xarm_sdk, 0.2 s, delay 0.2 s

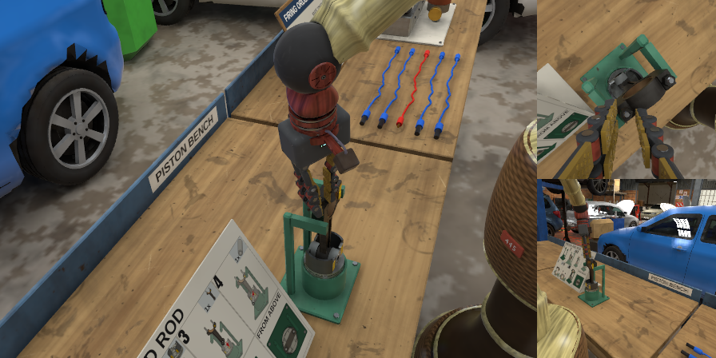R 620 -45 292, -14 -14 -98, -97 -19 16, 21. Base. Camera 845 473 814, -20 -73 -65, -95 30 -5
arm.set_servo_cartesian([619.5, -44.6, 291.5, 170.5, -6.3, -77.9])
arm.set_gripper_position(138)
base.move(0.0, 0.0, 0.0)

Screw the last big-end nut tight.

arm.set_servo_cartesian([617.1, -46.3, 292.9, 168.9, 3.7, -27.5])
